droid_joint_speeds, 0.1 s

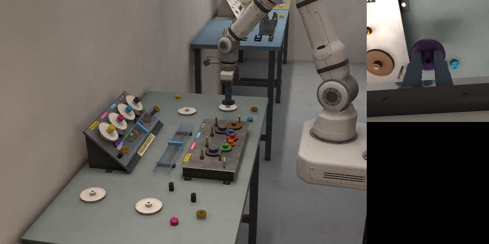R joints 19 18 121 -1 41 -22, 469 -140 124, 0 -1 -100, 6 -100 1, 16. Torso joints 503. Base. Camera 105 1619 823, 28 -87 -41, -96 -29 -3

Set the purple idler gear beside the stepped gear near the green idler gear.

[-0.53, -0.16, 0.25, 0.00, -0.09, 0.53, 1.00, 0.000, 0.000, 0.000, 0.00]
